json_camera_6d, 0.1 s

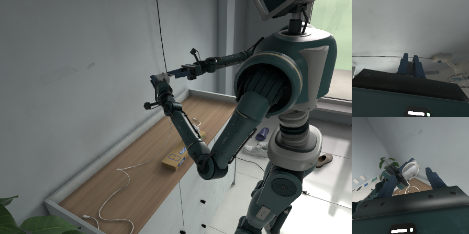R -12 -198 1172, -89 29 -36, -43 -26 86, 78. L -104 -171 1148, -44 -67 60, 5 -68 -73, 14. Base. Camera 809, -8 -86 -50
{"right": {"position": [-0.012, -0.198, 1.172], "rotation": [-0.157, -0.922, -0.354, -0.433, -0.258, 0.864], "gripper": 0.078}, "left": {"position": [-0.104, -0.171, 1.148], "rotation": [-0.897, 0.289, -0.334, 0.051, -0.685, -0.727], "gripper": 0.014}, "base": [0.000, 0.000, 0.000]}

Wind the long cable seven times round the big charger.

{"right": {"position": [-0.012, -0.198, 1.172], "rotation": [0.071, -0.688, -0.722, -0.456, -0.666, 0.590], "gripper": 0.078}, "left": {"position": [-0.104, -0.171, 1.148], "rotation": [-0.897, 0.290, -0.333, 0.049, -0.684, -0.728], "gripper": 0.000}, "base": [0.000, 0.000, 0.000]}
